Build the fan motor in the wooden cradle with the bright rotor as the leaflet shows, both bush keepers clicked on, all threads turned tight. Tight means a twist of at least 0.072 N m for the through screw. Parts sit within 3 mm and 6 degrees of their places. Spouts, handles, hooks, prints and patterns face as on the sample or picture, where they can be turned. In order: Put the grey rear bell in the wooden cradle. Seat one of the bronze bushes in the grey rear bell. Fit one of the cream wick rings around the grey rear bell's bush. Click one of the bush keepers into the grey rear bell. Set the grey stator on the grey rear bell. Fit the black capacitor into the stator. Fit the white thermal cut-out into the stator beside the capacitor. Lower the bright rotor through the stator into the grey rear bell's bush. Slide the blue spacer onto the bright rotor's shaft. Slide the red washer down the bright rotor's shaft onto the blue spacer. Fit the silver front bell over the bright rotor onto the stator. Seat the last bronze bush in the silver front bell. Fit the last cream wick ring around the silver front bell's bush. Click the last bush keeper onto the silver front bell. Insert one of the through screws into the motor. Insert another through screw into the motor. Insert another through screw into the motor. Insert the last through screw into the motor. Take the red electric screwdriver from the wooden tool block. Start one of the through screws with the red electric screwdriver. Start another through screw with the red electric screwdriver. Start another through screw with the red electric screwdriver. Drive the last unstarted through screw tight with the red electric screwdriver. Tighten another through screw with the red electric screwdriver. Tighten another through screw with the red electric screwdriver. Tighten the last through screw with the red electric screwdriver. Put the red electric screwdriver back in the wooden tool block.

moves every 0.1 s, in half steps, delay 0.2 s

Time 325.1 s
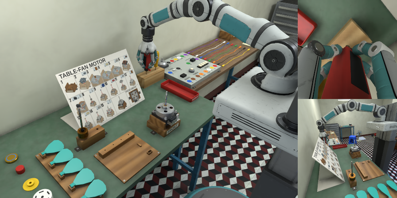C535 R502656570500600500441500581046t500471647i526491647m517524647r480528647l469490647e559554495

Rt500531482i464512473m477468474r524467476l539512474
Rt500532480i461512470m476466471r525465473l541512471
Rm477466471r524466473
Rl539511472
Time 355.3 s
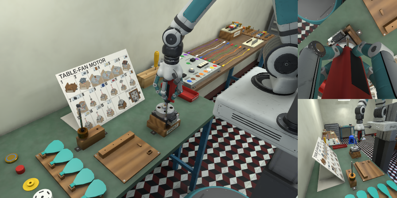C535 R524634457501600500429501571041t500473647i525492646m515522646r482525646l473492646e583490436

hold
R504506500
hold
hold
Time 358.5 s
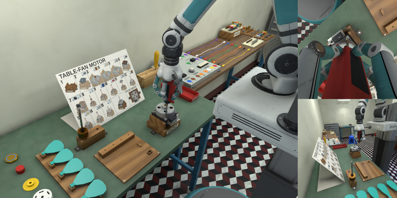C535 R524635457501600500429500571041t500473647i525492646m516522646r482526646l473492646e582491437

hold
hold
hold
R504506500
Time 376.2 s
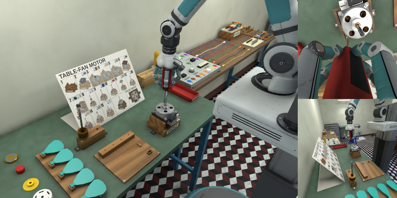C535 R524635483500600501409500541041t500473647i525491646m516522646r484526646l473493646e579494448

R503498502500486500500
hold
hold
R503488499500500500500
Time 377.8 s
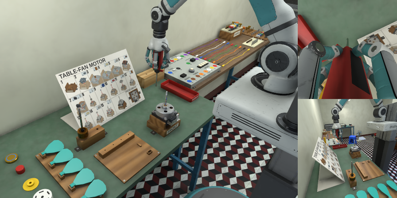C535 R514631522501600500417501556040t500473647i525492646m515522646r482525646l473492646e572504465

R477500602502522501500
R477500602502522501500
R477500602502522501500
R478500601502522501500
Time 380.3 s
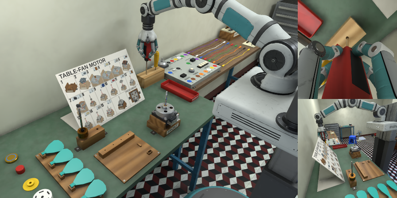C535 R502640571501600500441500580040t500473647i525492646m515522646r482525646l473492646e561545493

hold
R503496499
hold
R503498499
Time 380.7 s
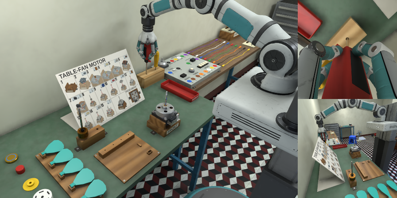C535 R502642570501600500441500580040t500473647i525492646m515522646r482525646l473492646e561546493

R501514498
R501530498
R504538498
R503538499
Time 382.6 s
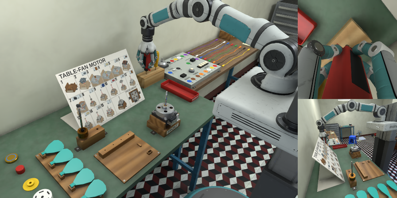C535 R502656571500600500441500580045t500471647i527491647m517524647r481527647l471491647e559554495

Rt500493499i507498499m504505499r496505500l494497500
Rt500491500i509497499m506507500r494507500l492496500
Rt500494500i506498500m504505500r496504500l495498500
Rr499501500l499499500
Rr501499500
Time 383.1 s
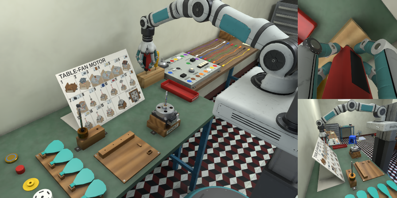C535 R502656571500600500441500581055t500465646i532490646m520528646r478531646l466489646e559554495

Rt500501500r501498500
Rr501498500
Rr501498500
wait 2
R501472498
R501444498
R503412499
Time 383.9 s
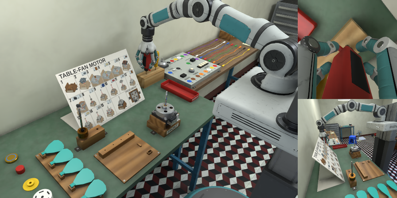C535 R502656571500600500441500581058t500463646i535489646m522530646r478530646l465488646e559554495

R504396498
R506386494
R508390486
R515394474
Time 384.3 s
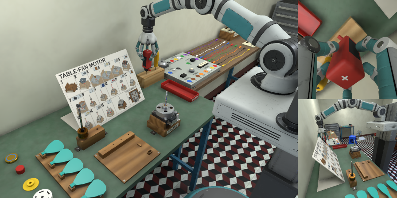C535 R502639571500600500441500580058t500463646i535489646m522530646r478530646l465488646e561545493

R521404464
R520424466
R515446474
R508474486
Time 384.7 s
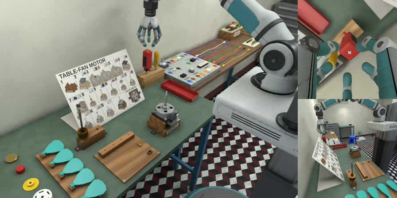C535 R505617566500600500441500580058t500463646i535489646m522530646r478530646l465488646e565529487

hold
hold
hold
R503496499
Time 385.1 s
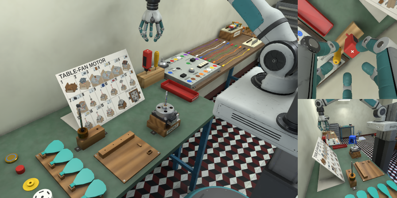C535 R506611562500600500441500580058t500463646i535489646m522530646r478530646l465488646e567523484

hold
hold
hold
hold
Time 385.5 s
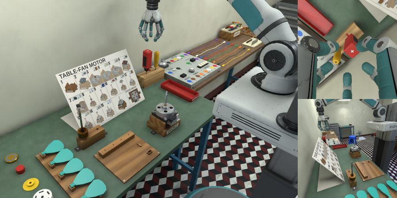C535 R506610562501600500441500580058t500463646i535489646m522530646r478530646l465488646e567523484

hold
hold
hold
hold
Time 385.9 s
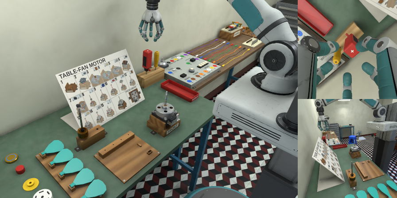C535 R506610562501600500441500580058t500463646i535489646m522530646r478530646l465488646e567523484

hold
hold
hold
hold
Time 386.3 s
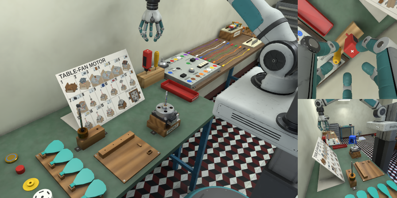C535 R506610562501600500441500580058t500463646i535489646m522530646r478530646l465488646e567523484

done
